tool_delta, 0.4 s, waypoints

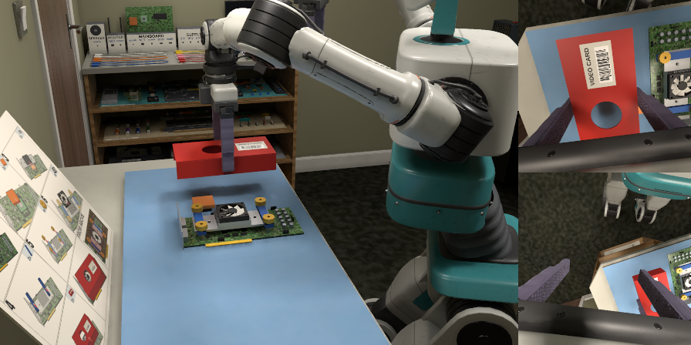R 123 267 1227, 0 100 0, -26 0 -97, 128. L -77 443 1065, 1 100 -1, 22 -1 -98, 105. Base. Camera 1393, 0 41 91, 100 0 0

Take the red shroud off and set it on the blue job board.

R500500500500500500500 L496457524501499500488 B500500500
